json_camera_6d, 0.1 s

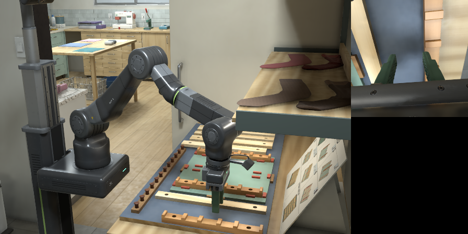R 124 257 1214, 2 95 31, -31 30 -90, 44. Base. Camera 685, -2 -95 -30
{"arm": {"position": [0.124, 0.257, 1.214], "rotation": [0.952, 0.081, -0.295, -0.305, 0.300, -0.904], "gripper": 0.044}, "base": [0.000, 0.000, 0.000]}

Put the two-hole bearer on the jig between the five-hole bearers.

{"arm": {"position": [0.107, 0.269, 1.186], "rotation": [0.952, 0.080, -0.296, -0.306, 0.297, -0.905], "gripper": 0.044}, "base": [0.000, 0.000, 0.000]}
